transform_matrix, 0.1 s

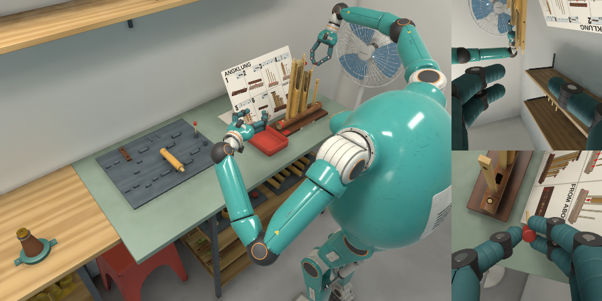R 562 -366 232, 3 44 -90, 91 36 21, 5, tips 0 -12 146, 12 9 147, -12 10 147. L 376 210 293, 38 -93 -1, 93 38 0, 44, tips 0 31 145, 12 -30 147, -12 -30 147. Base. Camera -304 874 961, 59 -46 -66, -63 -78 -2
right matrix: -0.417 0.908 0.027 0.562 0.819 0.363 0.444 -0.366 0.394 0.208 -0.895 0.232; gripper: 0.005; thumb: 0.000 -0.012 0.146; index: 0.012 0.009 0.147; middle: -0.012 0.010 0.147
left matrix: -0.003 0.926 0.378 0.376 0.009 0.378 -0.926 0.210 -1.000 0.000 -0.009 0.293; gripper: 0.044; thumb: 0.000 0.031 0.145; index: 0.012 -0.030 0.147; middle: -0.012 -0.030 0.147
base: 0.000 0.000 0.000

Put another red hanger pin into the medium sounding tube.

right matrix: -0.392 0.920 0.012 0.556 0.793 0.331 0.512 -0.366 0.467 0.210 -0.859 0.240; gripper: 0.000; thumb: 0.000 -0.009 0.144; index: 0.012 0.007 0.146; middle: -0.012 0.006 0.146
left matrix: -0.003 0.926 0.378 0.376 0.009 0.378 -0.926 0.209 -1.000 0.000 -0.009 0.293
